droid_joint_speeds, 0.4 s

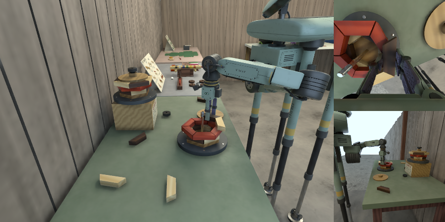R joints -83 103 70 131 67 96 -2, 548 80 103, 1 0 -100, -77 -64 0, 29. Torso joints 606. Base. Camera 965 868 531, -23 -88 -42, -96 27 -4

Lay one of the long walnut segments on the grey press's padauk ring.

[0.00, 0.00, -0.01, 0.01, 0.00, 0.00, -0.01, 0.61, 0.000, 0.000, 0.000, 0.000]
